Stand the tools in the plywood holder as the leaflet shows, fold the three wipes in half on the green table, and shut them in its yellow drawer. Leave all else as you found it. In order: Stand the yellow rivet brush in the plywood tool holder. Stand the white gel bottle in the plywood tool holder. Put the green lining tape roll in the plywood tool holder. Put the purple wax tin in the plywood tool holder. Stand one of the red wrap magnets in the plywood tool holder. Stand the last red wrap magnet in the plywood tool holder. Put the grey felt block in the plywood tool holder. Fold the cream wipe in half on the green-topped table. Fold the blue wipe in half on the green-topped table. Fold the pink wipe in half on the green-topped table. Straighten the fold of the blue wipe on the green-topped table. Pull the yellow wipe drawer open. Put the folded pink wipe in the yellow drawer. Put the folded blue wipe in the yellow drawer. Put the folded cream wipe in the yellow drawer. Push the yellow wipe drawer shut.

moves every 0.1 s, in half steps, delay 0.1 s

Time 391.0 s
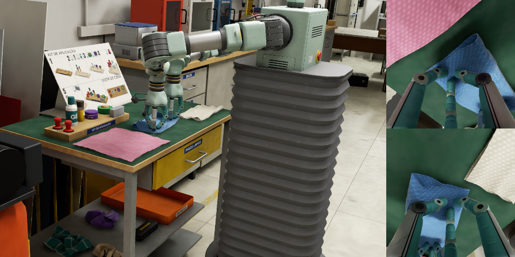C518 R486638724499600500586501449014t500484647i513507646m487507646e538565769 L471638685499600501414499551014t500516646i513494646m487493646e476551621

R520502495i502503502m499502501 L517502493i501496501
Rt500501499 L513502495
Lm498497501
R509502499i503503501 Lt500500501m498496502
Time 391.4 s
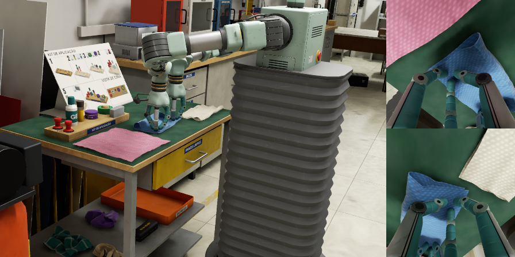C518 R488638723500600500586500449014t500485646i512507646m487508646e539566770 L473638685499600501414498551013t500516646i513493646m487493646e476551620

R507502500 Li502496502
Lm497496502
Li502495502
Ri503503502 Lm497496502
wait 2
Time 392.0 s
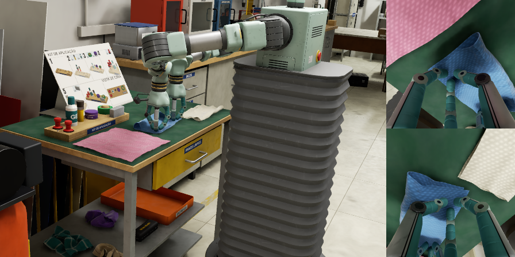C518 R488638723500600500586500449014t500485646i513508646m487507646e539566770 L473638685499600501414498551014t500515647i513493646m487493646e476551620

Lm497496502
hold
R505498501i504502502 L508500498m497495502
R505492501 L508494498i503496502
R505484501 L508486498
R505472501m499502501 L505474497m497497502
